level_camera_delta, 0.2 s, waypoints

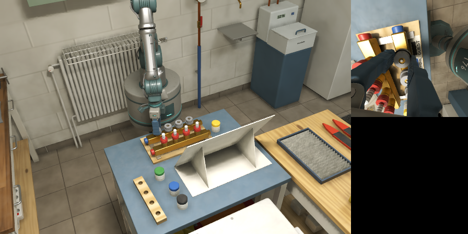R -140 1026 1202, -1 100 1, 6 -1 100, 35. Base. Camera 1973, -3 63 78, 100 5 0

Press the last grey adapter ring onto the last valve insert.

R500501499499500500490 B500500500
